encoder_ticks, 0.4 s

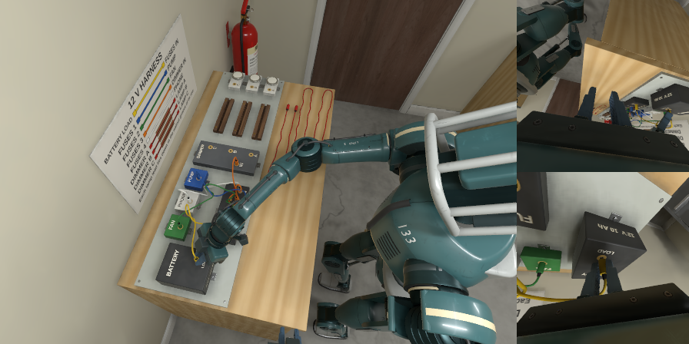R joints 77 -5 -85 55 60 -57 30, 611 134 109, 45 33 -83, -57 82 1, 12. L joints 105 97 -116 126 117 -63 114, 313 279 148, 6 -62 -79, 100 8 1, 26. Torso joints 450. Base. Camera 388 347 1019, 10 -52 -85, -98 -21 1
2923,1992,1083,2675,2732,1400,2392,12,3245,3146,733,3477,3380,1332,3342,26,450,0,0,2048

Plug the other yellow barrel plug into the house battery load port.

2909,1969,1082,2623,2744,1405,2360,0,3245,3143,732,3472,3384,1332,3340,26,450,0,0,2048
